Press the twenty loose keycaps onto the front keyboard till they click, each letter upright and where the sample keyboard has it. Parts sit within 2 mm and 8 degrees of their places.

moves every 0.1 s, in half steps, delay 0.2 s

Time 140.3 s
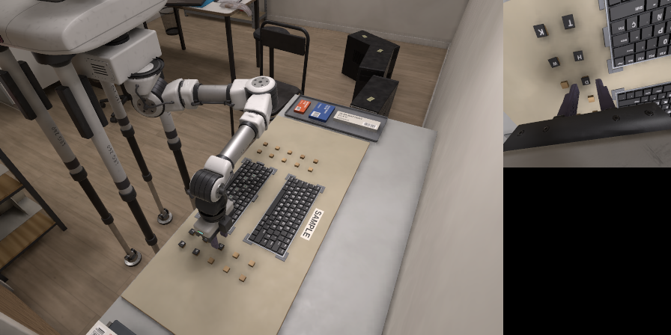C545 R462695364500600500553500585032e497630448

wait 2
R500514500
R499530498
R499534498
R499528498
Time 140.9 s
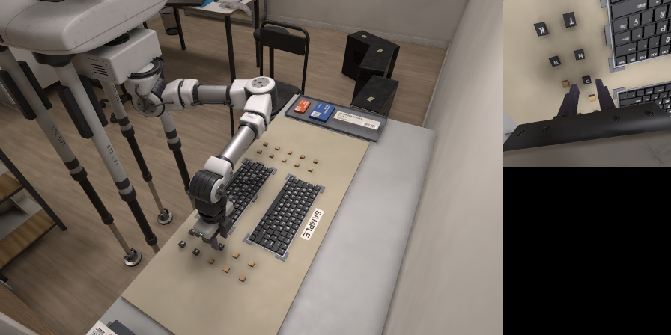C545 R462696363500600500553500585032e497630448

R500516500
R500508500
hold
R500500500500500500482
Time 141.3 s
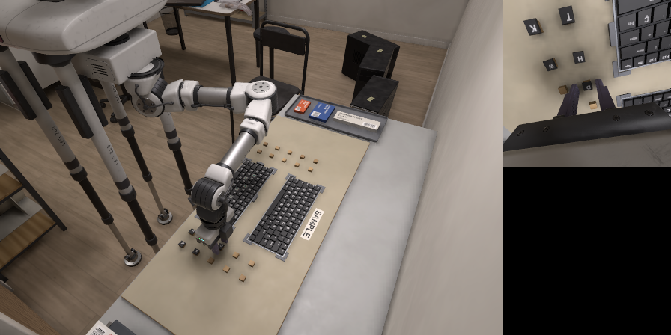C545 R462701363500600500553500585032e497633447

hold
hold
hold
hold
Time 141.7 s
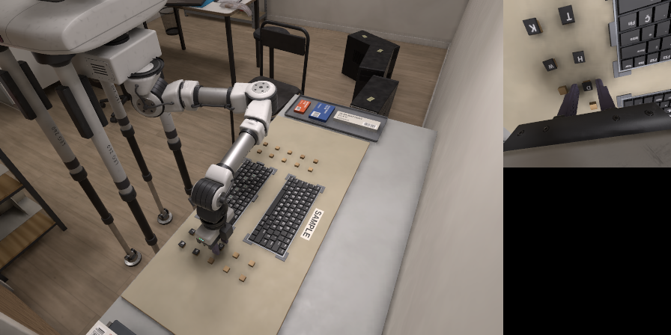C545 R462702363500600500553500585032e497633447

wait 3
R500488500
R501474504
R506470523
R511474545
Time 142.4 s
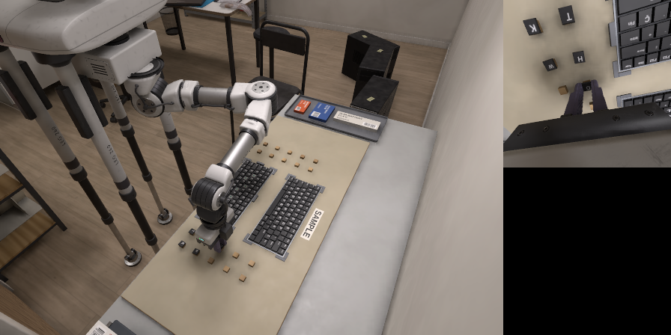C545 R462701363500600500553500585016e497633447

R517482573
R523488591
R526494603
R527498605
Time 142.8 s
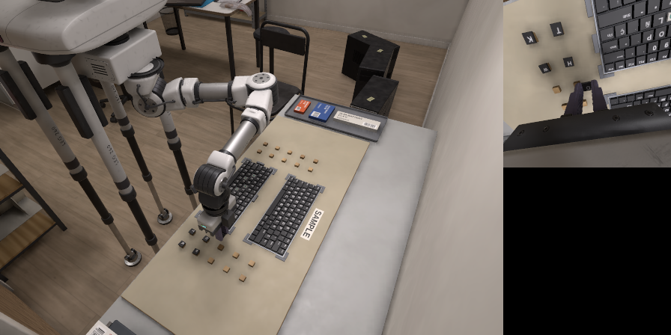C545 R464696369500600500553500585016e498630456

R527500605
R527502605502498499500e478502618
R525500606e469504619
R524502604
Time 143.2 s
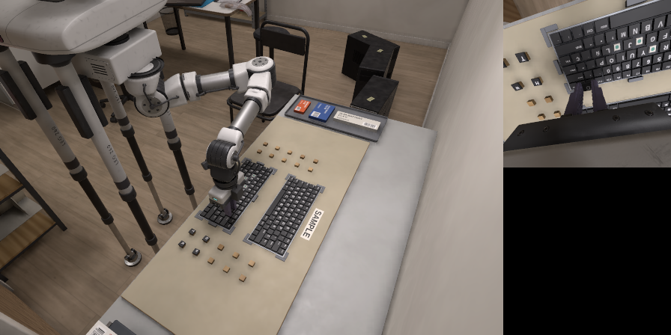C545 R470695392500600499553501585016e497628480

R526504603501498502500
R526506600
R524514593
R520520580
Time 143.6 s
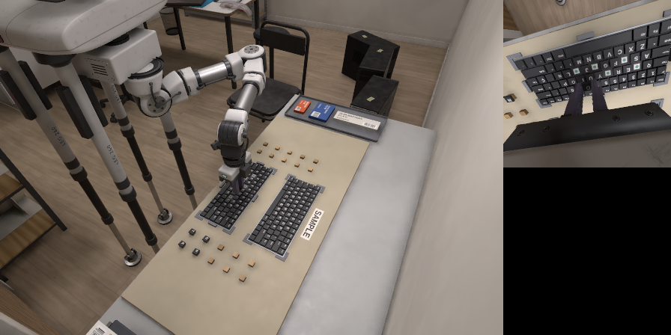C545 R475695410501600500552500585016e489629504

R513522552
R507516524
R502510506
hold
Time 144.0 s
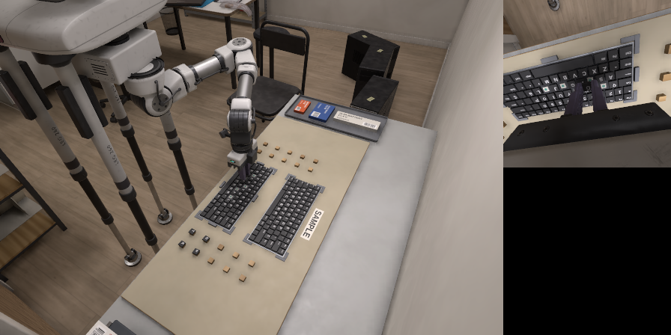C545 R481698429500600500552500586016e479630520

hold
hold
hold
R501504502
R501508502
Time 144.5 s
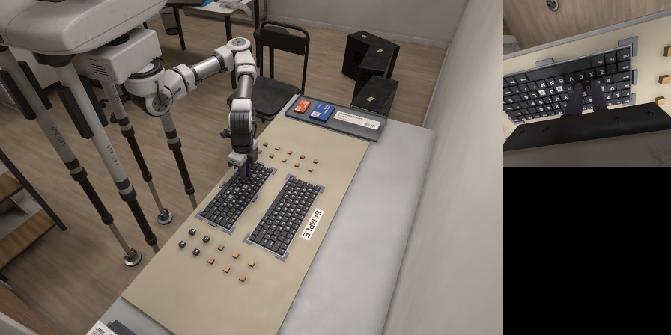C545 R481700430500600500552500586016e479631521

R500510500
R500508500
R500506500
R500502500500500500505
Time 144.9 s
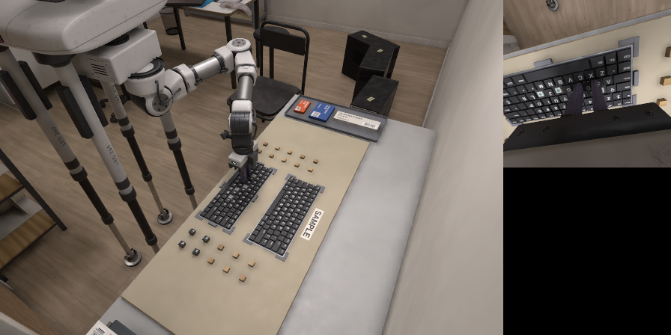C545 R481701430500600500552500586016e479631521

hold
R500500500
hold
hold
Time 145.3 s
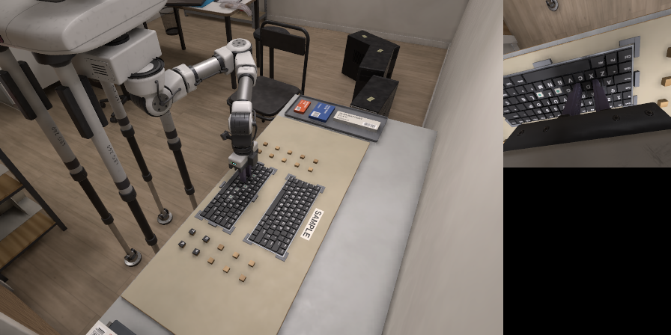C545 R481702430500600500552500586021e479631521

hold
R493490504508500512500
R487482509514500524479
R489484505512500521500
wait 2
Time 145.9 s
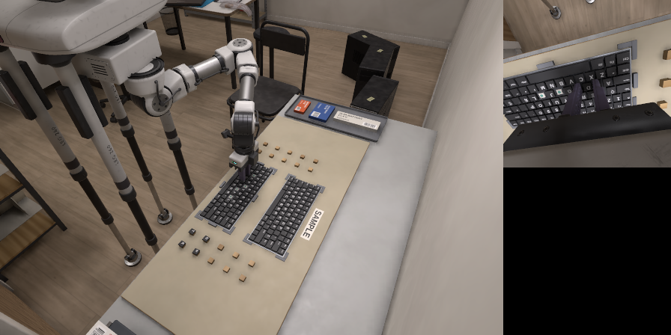C545 R480700431492600505552500586021e480630519

hold
R500500500
R500500500501500502500
R500506500504500507500
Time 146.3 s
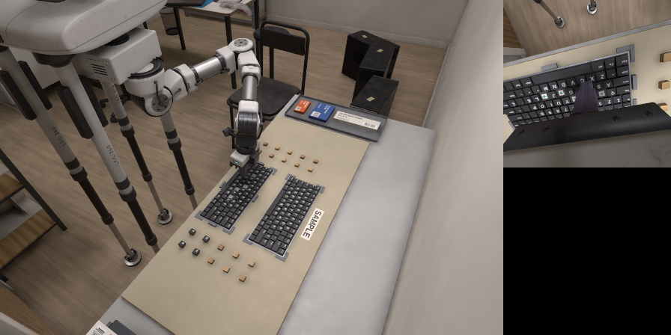C545 R479699431488599507552500586000e481630518

R500514500506500513500
R500524500
R500528500502500503500
R498524501
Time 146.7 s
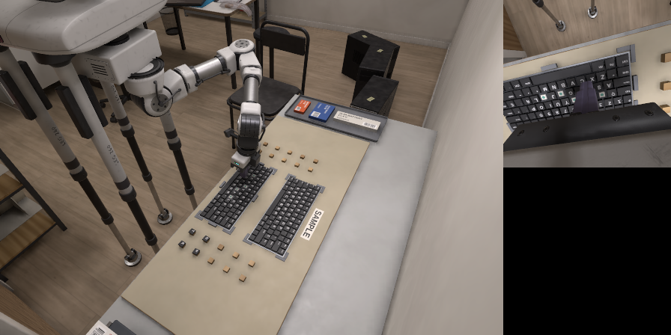C545 R479700431484598509552500586000e482631516

R500526500
R500526500501500502500
hold
hold
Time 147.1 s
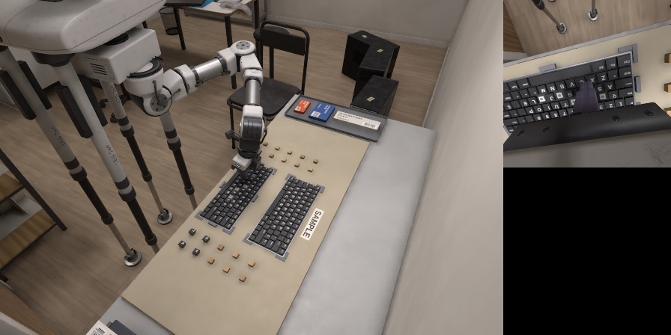C545 R479702431483598510552500586000e483632516

R500504500
R499484498500500500532
R491468482499500498500
R482460462496502493500
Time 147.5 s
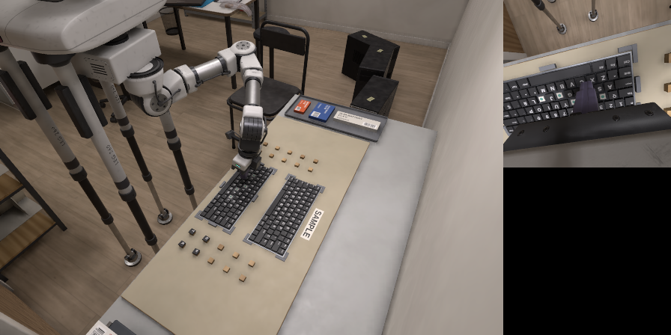C545 R479702431483598511552500586000e483632515

R471468435493504490500
R465482415491504487500
R461492406490504485500
R460498404490502485500
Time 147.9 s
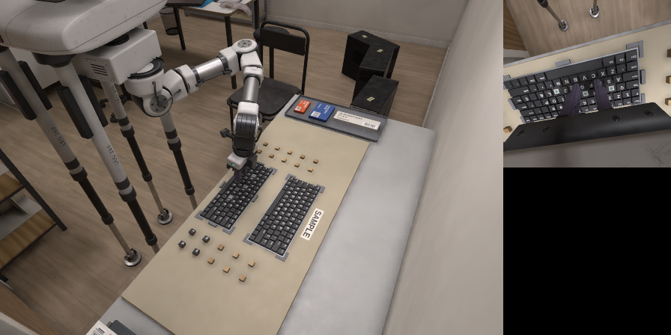C545 R476695424487599508553500585032e486628510

R460500404491504487500e538498395
R459500403492504488500e535504390
R460500404496504493500
R460500404498502497500
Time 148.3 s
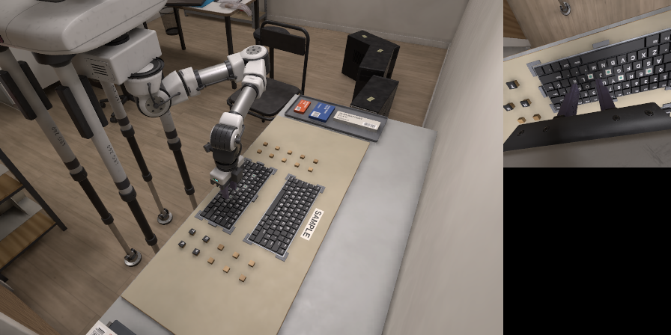C545 R467694405497600502555500584032e494627491

R460502404499504498500
R459502407
R464502418498504501500
R471502432
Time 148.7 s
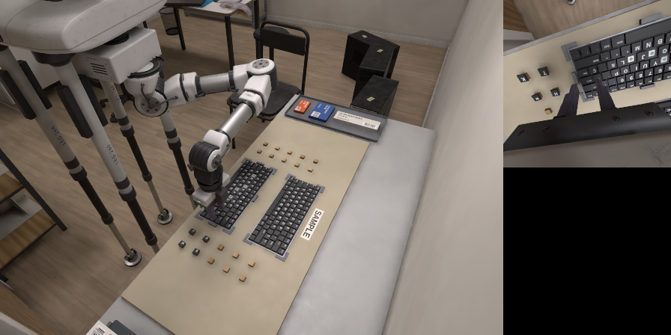C545 R458694385500600500557499582032e498627467

R482502455
R488502472
hold
R499500496
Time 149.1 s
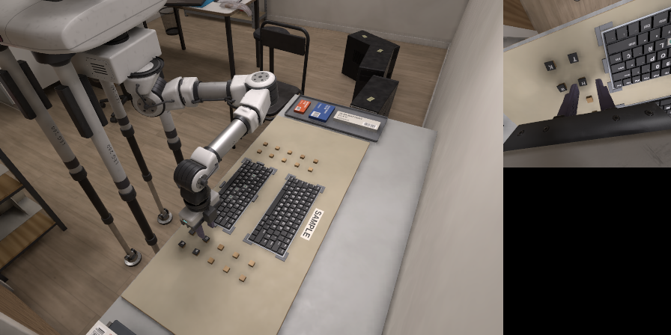C545 R452695371500600500558500581032e497628451

hold
hold
R500516500500502500500
R500530500
R500534500
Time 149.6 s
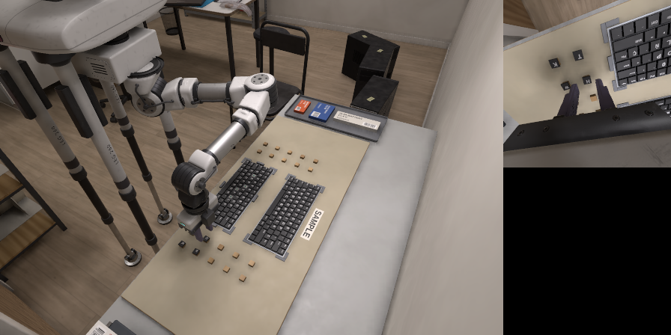C545 R451695370500600500558500581032e497628449

R499528498
R499516498
R500508500
hold
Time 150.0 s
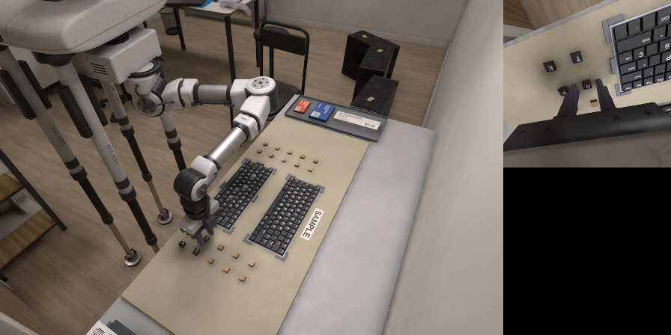C545 R451700370500600500559500581032e497631448

hold
R500500500500500500483
hold
hold
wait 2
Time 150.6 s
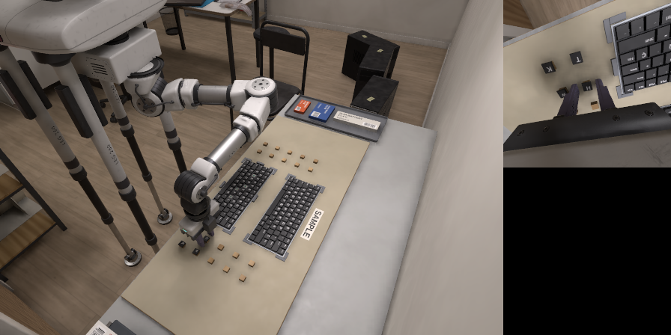C545 R451702369500600500559500581032e497631448

hold
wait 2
R500486500
R501474504
R508468523
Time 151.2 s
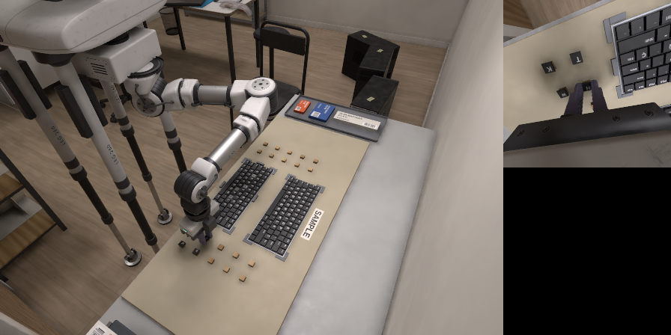C545 R451702369500600500559500581016e497631448

R520474547500498500500
R534482576500496500500
R543488596500494500500
R546494609500494500500
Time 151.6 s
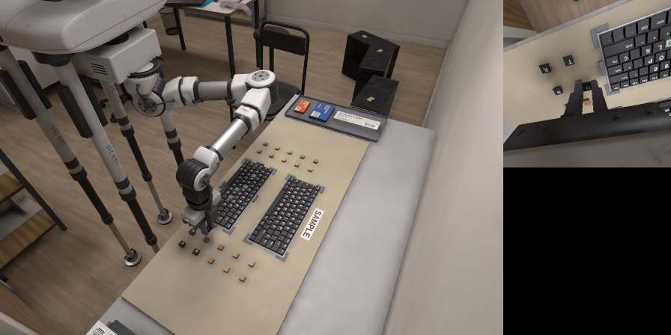C545 R453696374500600500558500581016e498628454

R548498610500494500500e484502638
R548504610503494501500
R546508609503494501500
R543514599
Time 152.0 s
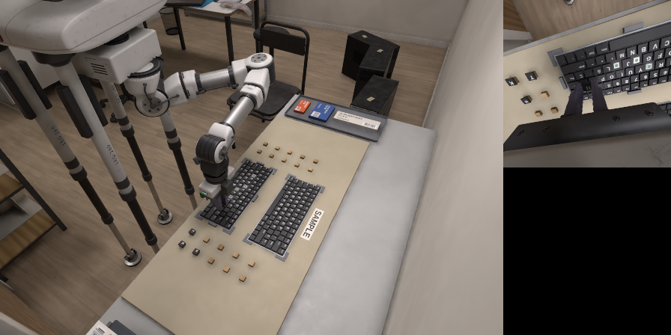C545 R463695394500600499555501583016e497627479

R537520584500496500500
R524520554
R512518525
R503510508
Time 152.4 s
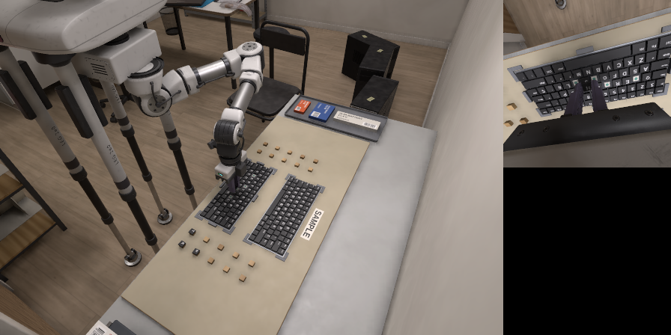C545 R473698416500600499552501585016e489628504

R501504502
hold
hold
hold
R500506500
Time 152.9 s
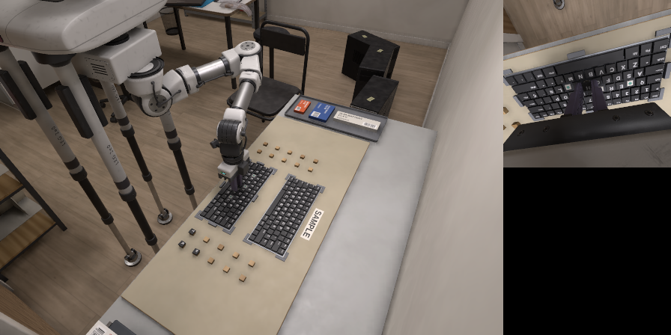C545 R473700418500600500552500585016e487629508

R500510500
R500510500
R499508498
hold
R500502500500498500505
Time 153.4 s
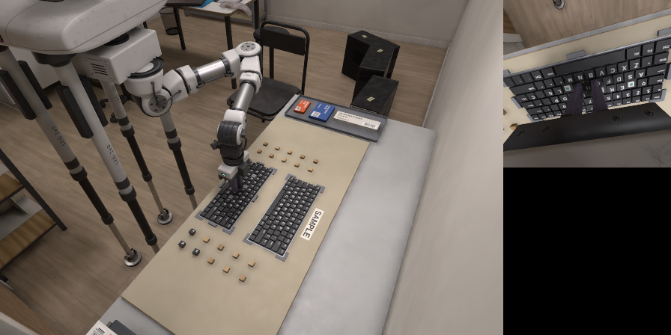C545 R474701418500600500552500585016e487629508

hold
hold
hold
hold
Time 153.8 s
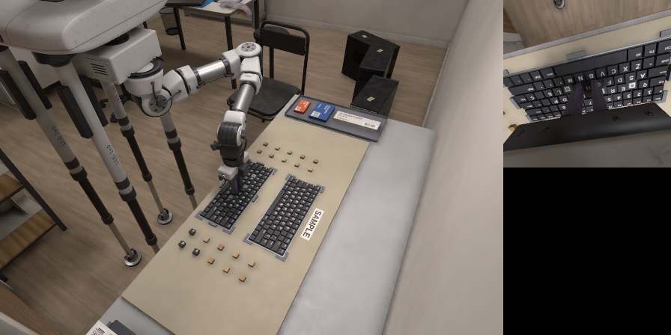C545 R473702418500600500551500586016e488629507

hold
R493490504509500513500
R486482507514500524478
R489484505512500521500
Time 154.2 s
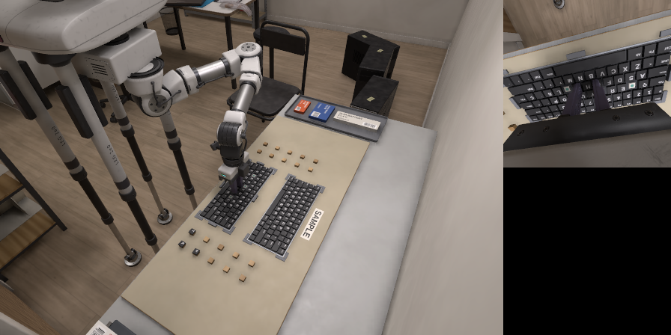C545 R473702418499600500551500586021e488629507

hold
hold
hold
hold
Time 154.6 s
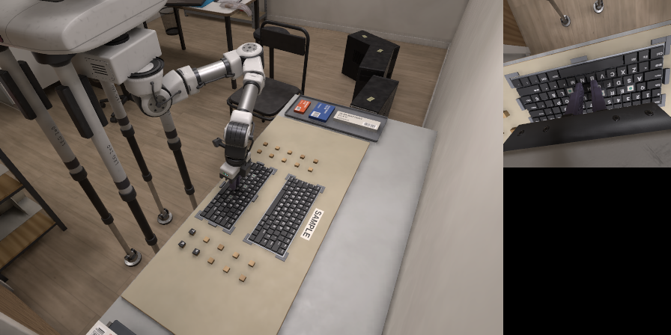C545 R472699419488599507551500586007e489629505

hold
R500506500504500507500
R500514500506500513500
R500524500505500511500
R500528500
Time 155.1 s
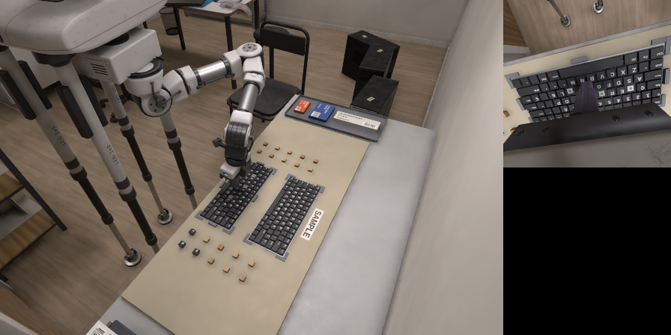C545 R472699419487599508551500586000e489629505

R498524501
R500526500
hold
hold
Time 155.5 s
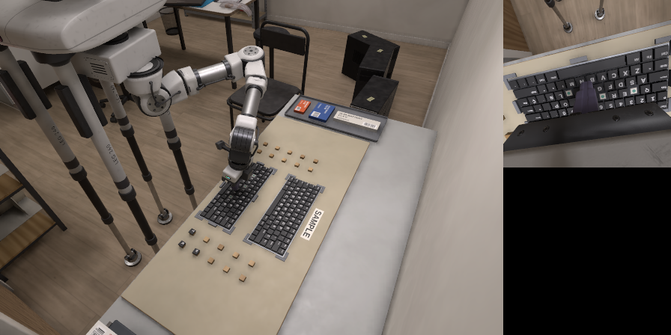C545 R472702419482598510551500586000e490631503

R498504501
R498484497500500500532
R489468476499500496500
R478458450496500491500
R466470421493498486500
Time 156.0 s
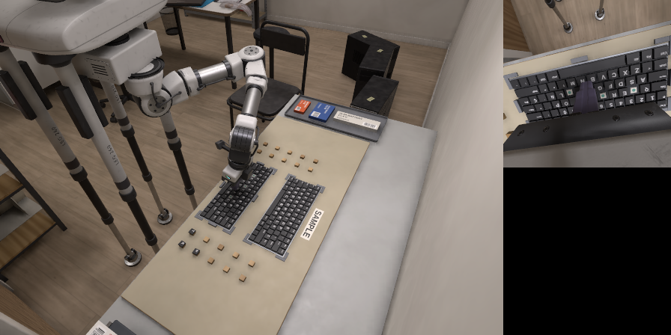C545 R471700418482598510551500586000e490631503

R460482404491498482500
R456492395491498482500
R456496395489496483500
R456500395492496488500
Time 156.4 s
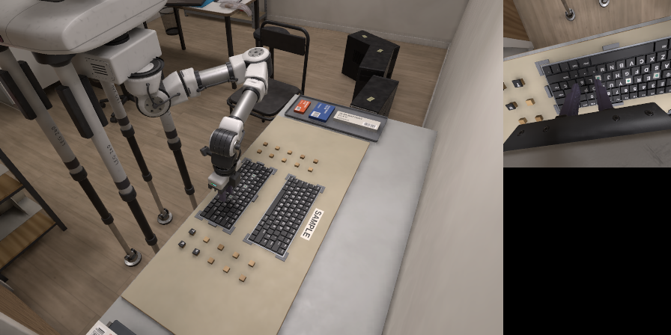C545 R464694402493600505550499586032e495626489

R456500395496496493500e508504376
R456500395
R457502396497498499500
R461502406497498499500
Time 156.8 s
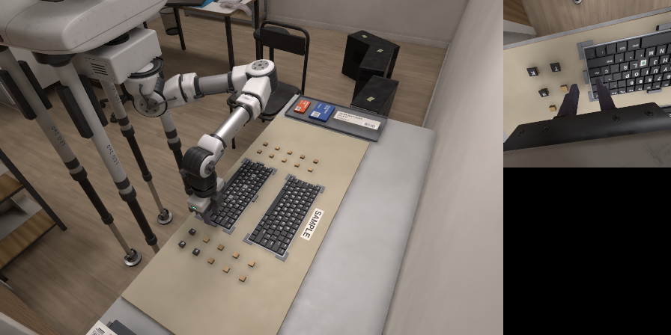C545 R454694381500600501548499588032e498624463

R464502418
R475502442
R485502464
R494502484500498500500
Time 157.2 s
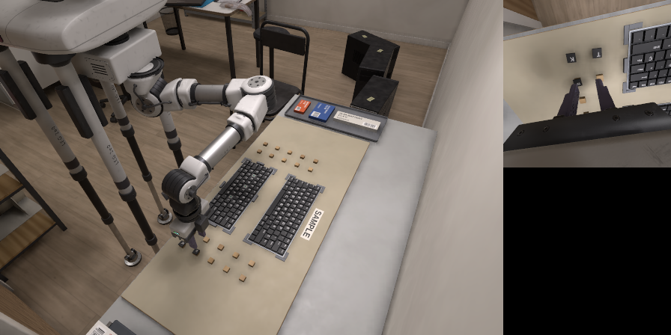C545 R446694362500600500547500588032e495626441

hold
hold
hold
hold
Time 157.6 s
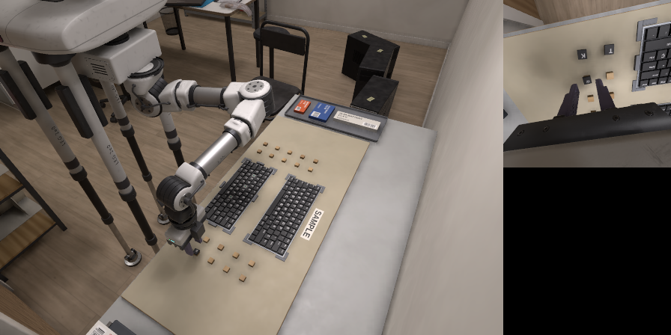C545 R445695359500600500546499589032e493626436

hold
hold
R503498501
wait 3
R499516498
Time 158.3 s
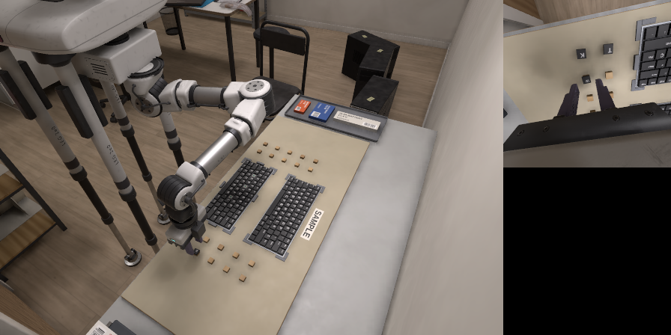C545 R445694359500600500546500589032e493626437

R497532499
R497536499
R500528500
R500516500
hold
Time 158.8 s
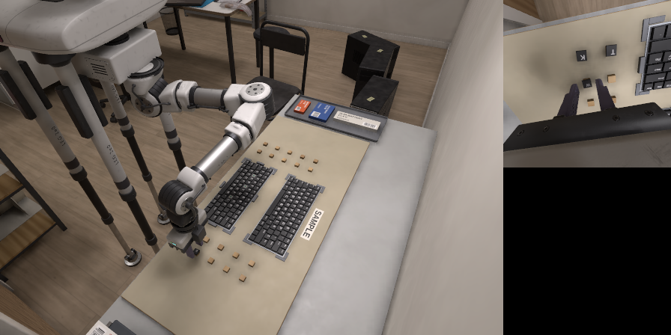C545 R445699359500600500546500589032e494628436

hold
R500500500498500501483
hold
hold
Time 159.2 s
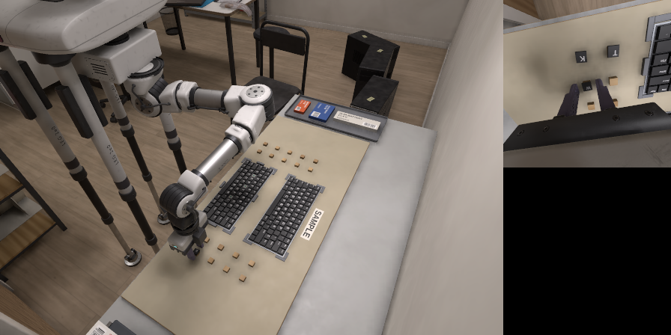C545 R445701359500600500546500589032e494629436

hold
hold
hold
hold
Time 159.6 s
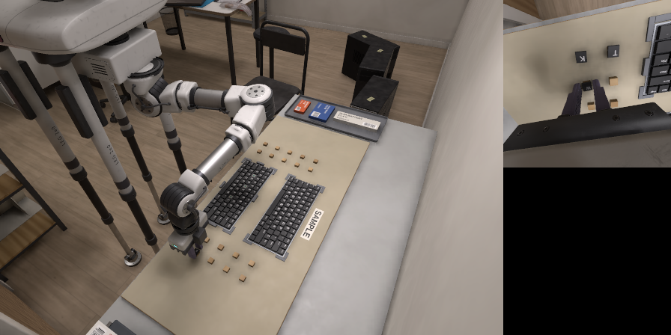C545 R445701359500600500546500589016e494629436

hold
R500488500
R502476503
R511470519
R523474542
R539480568502502499500
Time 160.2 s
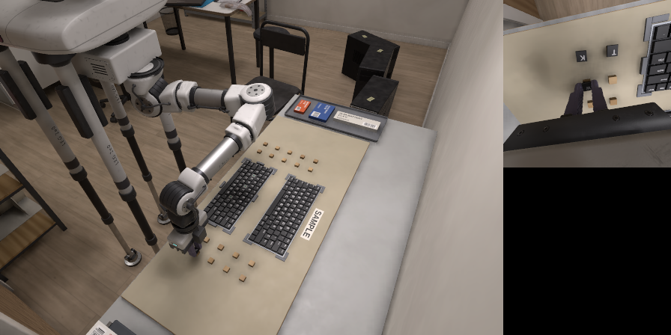C545 R445700359500600500546500589016e494628437

R549488587
R554494599500502500500
R555498600500502500500
R555500600500504500500e498504626
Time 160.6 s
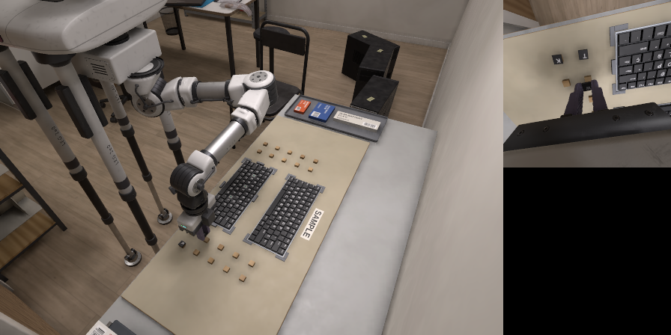C545 R452695372500600500547500588016e497625451

R555500600
R557500599501502502500
R556500597503502501500
R556502597
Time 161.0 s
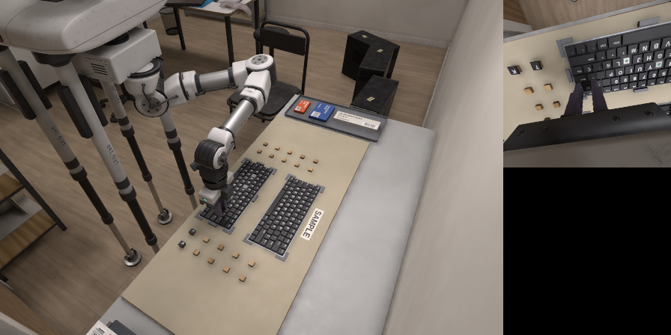C545 R464695392500600499549501587016e497625477

R554502599502502499500
R555502600500502500500
R555506596500504500500
R549514587
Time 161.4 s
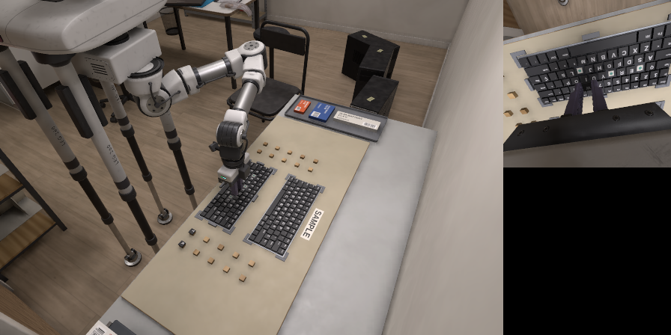C545 R474695409500600500550500587016e490625502

R543520575
R528520549
R514518524
R504512507
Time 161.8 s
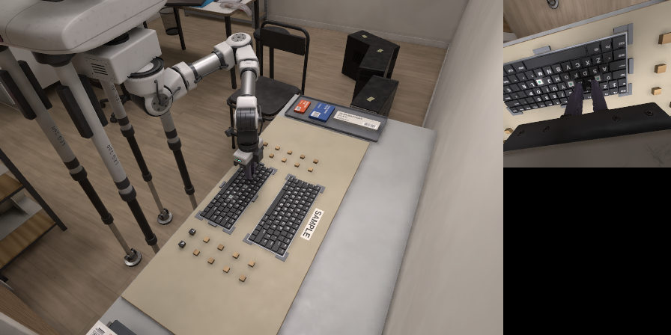C545 R486697430500600500551501586016e479626520

hold
hold
hold
hold
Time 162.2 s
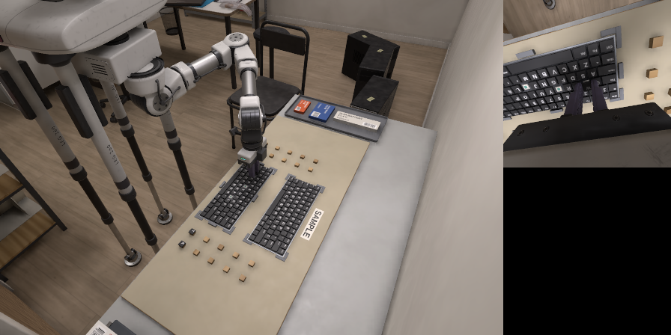C545 R488700433500600500551500586016e477627523

hold
R500504500500502500500
R500508500
R500510500
R500508500
hold
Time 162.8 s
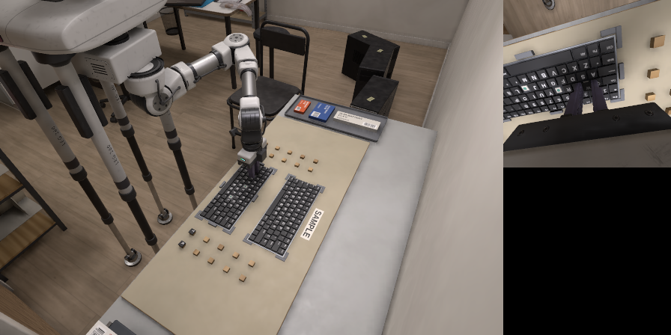C545 R488701433500600500552500585016e477627523

R500502500500500500505
hold
hold
hold
hold
